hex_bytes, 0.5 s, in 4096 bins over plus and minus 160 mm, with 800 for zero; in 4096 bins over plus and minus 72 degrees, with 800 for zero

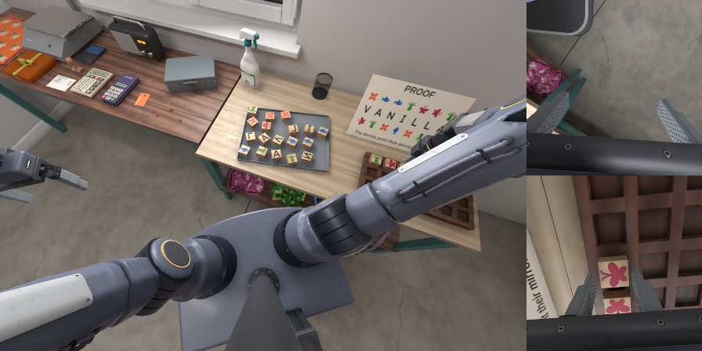R 551 652 331, 0 100 0, -37 0 -93, 42. L -478 414 146, 0 100 0, -97 0 -25, 110. Base. Head -14 66. Camera 709, 0 91 41, 100 0 0

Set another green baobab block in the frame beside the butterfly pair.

3C192971180180474A895800800800800800800000800800800800800
